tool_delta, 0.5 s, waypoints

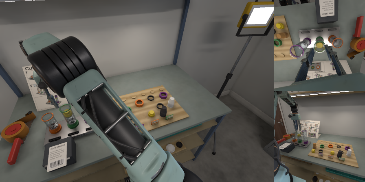R -376 477 473, 0 100 0, -86 0 -51, 46. Base. Camera 691, 0 65 76, 100 0 0

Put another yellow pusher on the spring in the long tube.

R547430465500500500500 B500500500
